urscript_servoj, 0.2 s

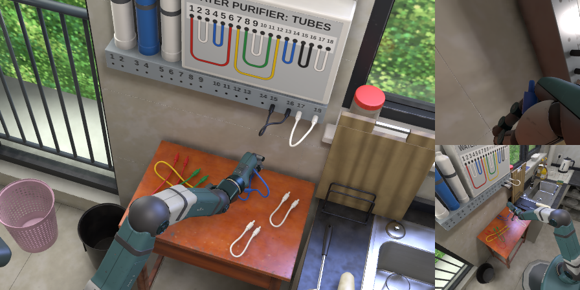R joints 17 34 104 -45 -15, 751 -201 208, 69 -37 -62, 67 1 74, 0, tips 13 39 125, 21 44 124, 6 45 63. Torso joints 513. Base. Camera -333 -455 1649, 59 22 -78, 40 -91 4
servoj([0.2917, 0.6002, 1.8067, -0.7865, -0.2600])
rq_move(255)
set_thumb([0.013, 0.039, 0.125])
set_index([0.021, 0.044, 0.124])
set_middle([0.006, 0.045, 0.063])
set_torso([0.513])
set_base([0.000, 0.000, 0.0000])

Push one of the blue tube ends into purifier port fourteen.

servoj([0.2935, 0.6105, 1.7844, -0.7412, -0.2534])
set_thumb([0.016, 0.051, 0.121])
set_index([0.019, 0.037, 0.120])
set_base([0.000, 0.000, -0.0003])
